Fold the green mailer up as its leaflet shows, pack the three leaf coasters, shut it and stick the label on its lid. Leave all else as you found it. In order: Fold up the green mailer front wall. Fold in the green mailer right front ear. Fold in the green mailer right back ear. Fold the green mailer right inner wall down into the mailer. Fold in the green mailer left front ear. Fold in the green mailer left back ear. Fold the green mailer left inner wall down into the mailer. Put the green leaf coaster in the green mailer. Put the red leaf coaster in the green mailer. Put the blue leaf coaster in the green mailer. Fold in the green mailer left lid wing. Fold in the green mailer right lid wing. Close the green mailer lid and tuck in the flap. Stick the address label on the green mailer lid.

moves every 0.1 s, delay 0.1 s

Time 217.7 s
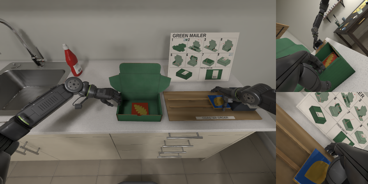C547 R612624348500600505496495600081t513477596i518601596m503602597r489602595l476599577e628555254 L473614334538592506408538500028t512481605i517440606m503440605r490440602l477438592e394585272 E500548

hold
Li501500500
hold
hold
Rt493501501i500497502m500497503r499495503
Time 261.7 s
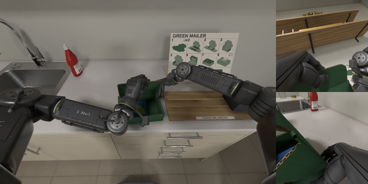C547 R524614349466581452442523578062t513502604i517576605m503576605r489577603l477578591e598563295 L511575334554536576506588454000t515468604i518457606m505459604r489462602l477461591e414569298 E500548

hold
Rt486510499 Lt501468482i497523488r502505497
hold
L500503504502499500500
L500505505505499501500e500509497
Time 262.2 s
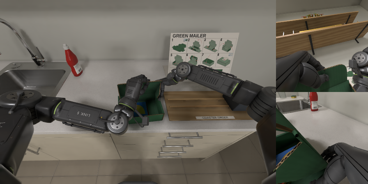C547 R524614349466581452442523578062t513502605i517576605m503576605r489577603l477578591e598563295 L511575334554536576506589455000t514468604i518457606m505459604r490462602l477461591e414569298 E500548

Rt486511499 L500508507508499501500e500514495
L499511508510499501500e499518493
L499512510511500501500t501469482r501505497l502501500e500517493
L499514513511500502500e500515494
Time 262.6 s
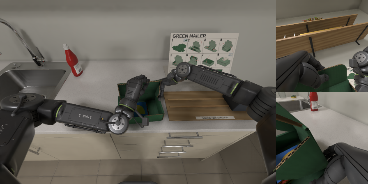C547 R524614350466581452442523578062t513502605i517577605m503576605r489577603l477578591e598563295 L511576336553530579505592462000t515467604i518457606m505459605r490461602l477460591e414573297 E500548

Rt486510498 L499514516510500502500e501515494
L498516517509499502500e502515494
Ri501497500 L498516517508499501500t501470483i497522488r501509495l503504498e503514495
L498515516506500500500i497521489e502513495
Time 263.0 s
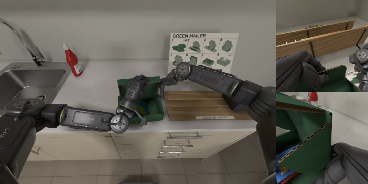C547 R524614350466581452442523578063t513502605i517578605m503576605r489577603l477578591e598563295 L510579340553519583503597476000t513468604i518458605m506457605r490457604l478457593e414578295 E500548

L498514514505500500500i497519490e502513495
Rt486511498 L498513513e502513494
Ri500497501 L499512511501500500500e502510495
Ri500496501 Lt506467481i497519490r501508496l499505498
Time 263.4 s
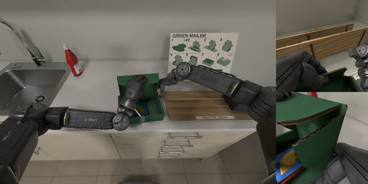C547 R524613350466581452442523578063t513502605i518578605m503576605r489577603l477578591e598563295 L510581343552513584502599484000t512469604i518460605m506457605r490455604l478456593e415581294 E500548

L499509505
Rt487511498
hold
Ri501495500
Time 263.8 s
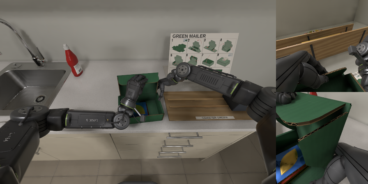C547 R524614350466581452442523579063t513502604i517578605m503576605r489577603l477578591e598563295 L509582345552512585501599486000t512468604i518459605m506456605r489454604l477455593e415582293 E500548

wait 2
Rt488512499 L500510501498501499500
L500512500500501499500e501511495
Ri500494500 L500514499501501500500e501515492
Ri500494501 L500515499500501500500e501515491
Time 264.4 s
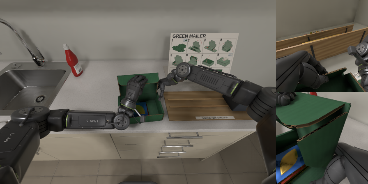C547 R524614350466581452443523579063t513502604i518577605m503576605r489577603l477578591e598563295 L510582344552509585501599488000t512468604i518459605m506456605r489453604l477454593e415583293 E500548

L500514500499501500500
Lm498511494r501509496
Rt488512499 L500511503496501499500
hold
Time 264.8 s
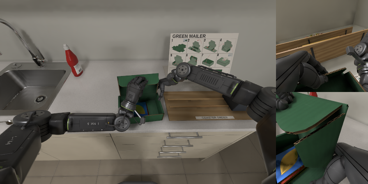C547 R524614350466581452442522579062t513502604i518577605m503576605r489577603l477578591e598564296 L510583343552506585501600492000t511468604i518459605m501453606r489452604l476453594e415586291 E500548

hold
Rt489511499i501493500 L499505500491501498500t505474488i498515493m503511495r501507497l502505498
L500499496487501498500t502491497i499505498m501504499r500502499l500502500
L500493492482501497500t500501500i500499500m500499500r500499500l500499500
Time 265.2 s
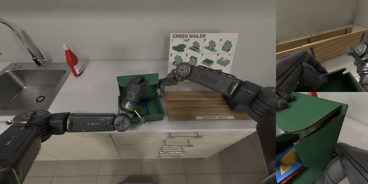C547 R524614350466581452442523579062t513502604i518577605m503576605r489577603l477578591e598563296 L510583343552508585501599490000t510468604i518459605m501453606r489452604l477453593e415586291 E500548

L501490489479501497500t500501500r500499500l500498500
Rt488513500 L502486487477500496500t500502499i500499500m499498499r500498500l499496500
Ri499495501 L502485485476500496500t500502499i500499500m499497499r500498500l499496500
L502484485477500497500t500505500i500494500m500494500r500495500l500495499
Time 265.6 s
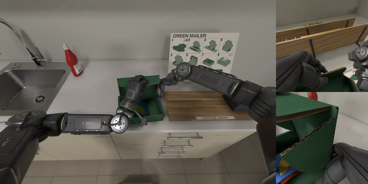C547 R524614349466581452442523578063t514500605i519575605m503576605r489577603l477578591e598563295 L510580338552526581505594467004t510470603i518455606m500451606r489450604l477449594e413586289 E500548

Ri499496500 L502484484478501497500t501510501i500485499m500491500r500492499l501492499e502500501
Ri499497500 L503485483480501498500t502515501i500482499m501489499r500489499l501489499e505505500
Rt489514499 L503487483481501499500t502517500i500482499m501487499r501489499l500488500
Ri500498500 L504487489483501505500t501518500i500484500m502485500r501487499l500485499
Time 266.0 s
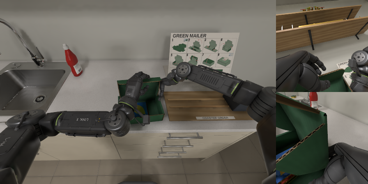C547 R524614349466581451442523578062t514501605i517574606m503576605r489577603l477578591e599563294 L511574332554546570508581441034t512484604i518437605m501439605r489438603l477437593e414586290 E500548

Ri500499500 L505486496484501510500t501511500m502488500r501489499
Rt489514498 L505485504485502514500t500504500r500492499
L506484507485503515500l500497500e507450526
Ri500499500 L506484511485503516500e504427528
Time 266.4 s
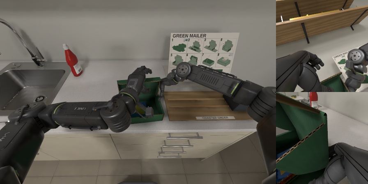C547 R524614349466581451442523578062t514501605i517575606m503576605r489577603l477578591e598563295 L512571331549562561498570429055t512494604i518427605m503427605r489427602l477426592e417581294 E500548

L505484515484503518500e505425523
L505486519483502519500e508429517
Ri500499500e500505499 L506491521482503519500e511434511
Rt489515499 L506497521482503519500e513439507
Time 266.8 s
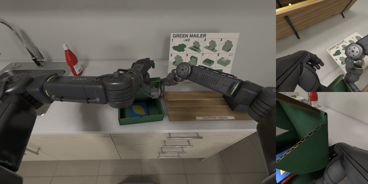C547 R524613349466581452442523578062t514501604i517575605m503576605r489577603l477578591e599563295 L514566337534583544481551416054t512494604i518427605m503427605r489426602l477425592e420552303 E500548

L504502521483503517500e514448503
Ri501500500 L503506519486502514500e515462502
L502506516489501511500e513472501
L501505512493501508500e510482501
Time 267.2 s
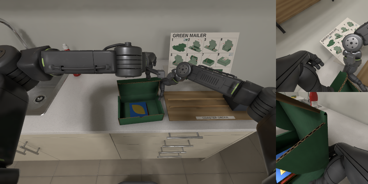C547 R524614349466581452442523578062t514502604i518576605m503576605r489577603l477578591e598563294 L515568343519594527471532410054t512494604i518427605m503427605r489426602l477425592e424537304 E500548

hold
Ri499500500
Rt489515499
L500500500
hold
